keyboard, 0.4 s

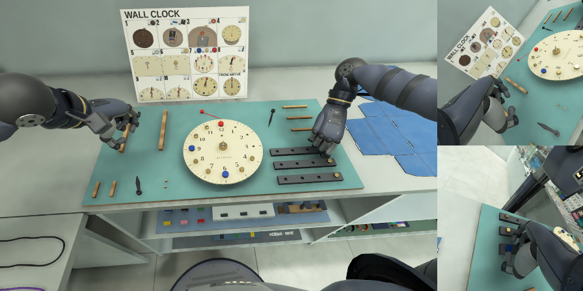R 316 495 355, 0 100 0, -38 0 -92, 13, tips 18 27 106, 17 67 108, 6 44 74, -10 40 66, -21 40 59. L -220 378 305, 0 100 0, -36 0 -93, 11, tips 17 -29 107, 18 -65 108, 7 -44 74, -10 -41 66, -21 -39 60. Camera 517, 0 80 60, 100 0 0

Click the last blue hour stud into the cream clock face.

R> f1 x5 thumb 0 5 0 index 0 -5 0 little 0 -1 1
